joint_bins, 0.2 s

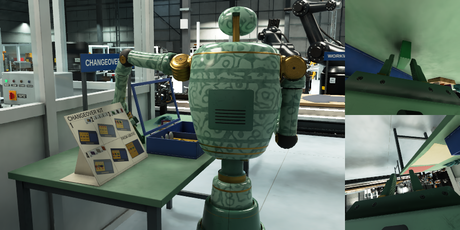R joints 3 -1 -15 131 28 -94 28, 458 -129 146, 74 20 -64, -25 97 2, 36. L joints -43 110 -29 86 8 48 18, 276 538 40, 26 -46 -85, 87 48 1, 44. Torso joints 375. Base. Camera -1544 -123 504, 95 25 -17, 25 -97 -1

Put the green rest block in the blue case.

128 128 128 128 128 128 128 83 124 129 131 127 127 129 130 9 128 128 128 128
